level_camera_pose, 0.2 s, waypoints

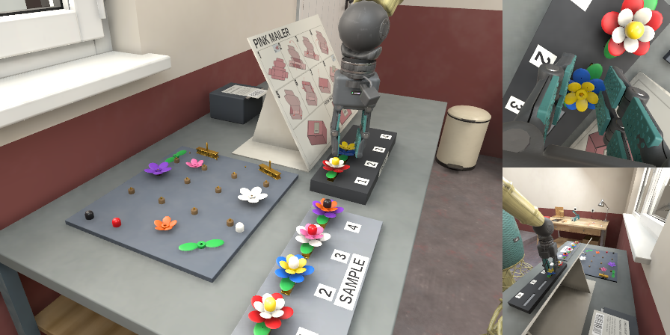R 201 338 727, 0 100 0, -99 0 16, 34. Base. Camera 404, 0 48 88, 100 -1 0
R550584432500600500401500516034 B500500500

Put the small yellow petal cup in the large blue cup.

R550585432500600500401500516049
